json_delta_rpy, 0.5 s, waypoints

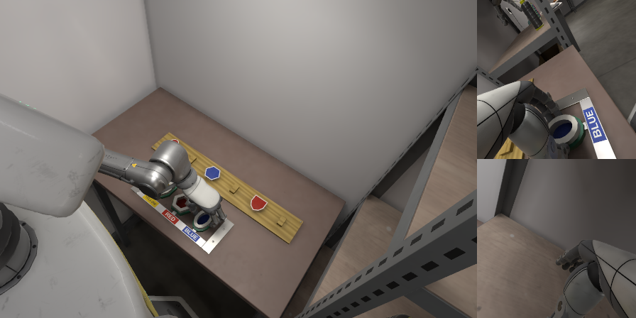R 578 -455 220, 0 0 -100, 100 0 0, 104, tips 9 -10 133, 25 112 135, 7 113 135, -11 113 131. L 389 108 25, 0 0 -100, -36 93 0, 41, tips 14 -22 134, 25 -79 135, 6 -79 134, -11 -46 60. Camera 117 -184 869, 48 36 -80, 70 -70 10

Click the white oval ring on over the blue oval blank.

{"right": {"position": {"x": 0.4, "y": 0.1, "z": 0.0}, "rotation": {"roll": -0.1, "pitch": 0.0, "yaw": 0.0}}, "left": {"position": {"x": -0.9, "y": 0.5, "z": -0.2}, "rotation": {"roll": 0.2, "pitch": 0.3, "yaw": 0.1}, "grip": 0.42, "thumb": {"thumb_x": 0.0, "thumb_y": 1.1, "thumb_z": 0.0}, "index": {"index_x": -0.1, "index_y": -1.1, "index_z": 0.0}, "middle": {"middle_x": 0.0, "middle_y": -1.0, "middle_z": 0.0}, "ring": {"ring_x": 0.0, "ring_y": 0.4, "ring_z": 0.1}}}
